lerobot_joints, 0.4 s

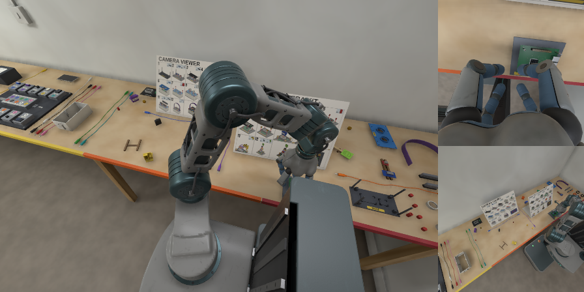R joints 70 83 14 112 -1 54 66, -198 -320 109, 0 -1 -100, -78 62 0, 42, tips 0 -31 157, 31 0 157, 0 31 157, -31 0 157. Torso joints 553. Base. Head -74 50. Camera -40 89 720, 17 -62 -77, -96 -27 0
{"j1.pos": 70.0, "j2.pos": 82.8, "j3.pos": 14.5, "j4.pos": 111.6, "j5.pos": -0.7, "j6.pos": 53.6, "j7.pos": 66.2, "grip.pos": 26, "thumb_x.pos": 0.0, "thumb_y.pos": -30.9, "thumb_z.pos": 157.1, "index_x.pos": 30.8, "index_y.pos": 0.0, "index_z.pos": 157.2, "middle_x.pos": 0.0, "middle_y.pos": 30.5, "middle_z.pos": 157.4, "ring_x.pos": -30.8, "ring_y.pos": 0.0, "ring_z.pos": 157.3, "t1.pos": 553.0, "forward.pos": 0.0, "left.pos": 0.0, "turn_left.pos": 0.0, "pan.pos": -74.4, "tilt.pos": 50.3}

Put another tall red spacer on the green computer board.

{"j1.pos": 59.9, "j2.pos": 79.0, "j3.pos": 9.5, "j4.pos": 115.8, "j5.pos": -0.2, "j6.pos": 54.7, "j7.pos": 67.2, "grip.pos": 27, "thumb_x.pos": 0.0, "thumb_y.pos": -31.5, "thumb_z.pos": 157.1, "index_x.pos": 31.8, "index_y.pos": 0.0, "index_z.pos": 157.2, "middle_x.pos": 0.0, "middle_y.pos": 31.5, "middle_z.pos": 157.4, "ring_x.pos": -31.8, "ring_y.pos": 0.0, "ring_z.pos": 157.3, "t1.pos": 553.0, "forward.pos": -0.1, "left.pos": 0.0, "turn_left.pos": 0.0, "pan.pos": -74.4, "tilt.pos": 50.3}
